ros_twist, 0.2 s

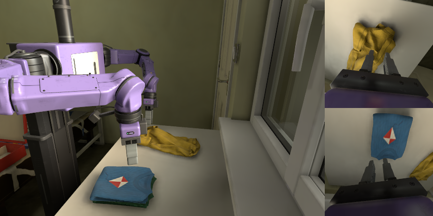R 433 -314 933, 0 9 -100, -40 91 8, 25. L 358 151 841, 1 -24 -97, -4 97 -24, 31. Base. Camera 614 -786 1258, -18 93 -33, 98 20 1

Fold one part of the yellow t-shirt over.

right_twist: {linear: {x: 0.053, y: 0.113, z: -0.020}, angular: {x: 0.03, y: -0.03, z: 0.37}}
right_gripper: {position: 0.025}
left_twist: {linear: {x: 0.067, y: -0.003, z: 0.011}, angular: {x: 0.06, y: -0.08, z: -0.43}}
left_gripper: {position: 0.031}
cmd_vel: {linear: {x: 0.000, y: 0.000}, angular: {z: 0.00}}
